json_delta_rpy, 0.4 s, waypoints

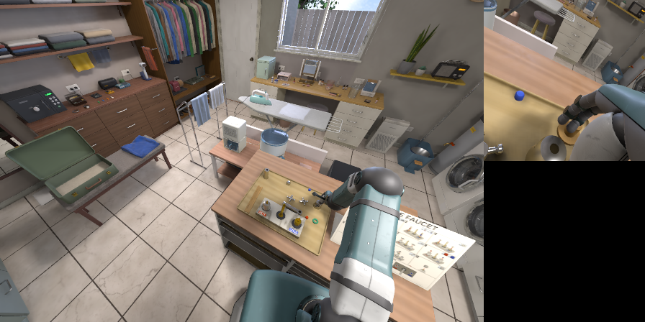R 653 -89 68, 9 19 -98, 89 -45 0, 63, tips 15 8 124, 24 86 126, 6 86 126. Base. Camera 16 199 941, 66 22 -71, 32 -95 0

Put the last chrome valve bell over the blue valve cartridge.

{"arm": {"position": {"x": 2.3, "y": -0.8, "z": -21.2}, "rotation": {"roll": 0.2, "pitch": 0.2, "yaw": 0.4}, "grip": 0.52, "thumb": {"thumb_x": 0.0, "thumb_y": 5.6, "thumb_z": 0.0}, "index": {"index_x": 0.0, "index_y": -7.4, "index_z": 0.0}, "middle": {"middle_x": 0.0, "middle_y": -8.0, "middle_z": 0.0}}, "base": {"forward": 0.2, "left": 0.0, "turn_left": 0.0}}
